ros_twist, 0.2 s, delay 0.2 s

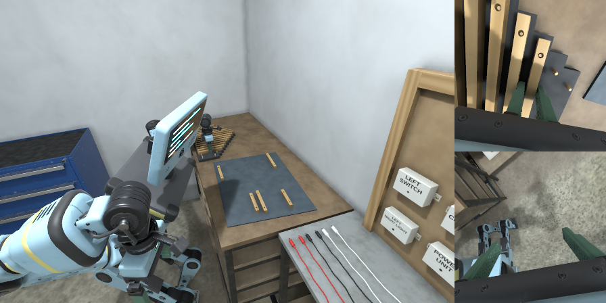R 272 -419 283, 0 0 -100, 0 -100 0, 110. L 215 580 30, 1 0 -100, 33 -94 0, 21. Base. Camera 486 -699 759, -11 86 -50, 99 8 -8

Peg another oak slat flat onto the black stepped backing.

right_twist: {linear: {x: 0.000, y: 0.000, z: 0.000}, angular: {x: 0.00, y: 0.00, z: 0.00}}
right_gripper: {position: 0.110}
left_twist: {linear: {x: 0.054, y: -0.065, z: 0.085}, angular: {x: -0.01, y: 0.01, z: -0.26}}
left_gripper: {position: 0.021}
cmd_vel: {linear: {x: 0.000, y: 0.000}, angular: {z: 0.00}}
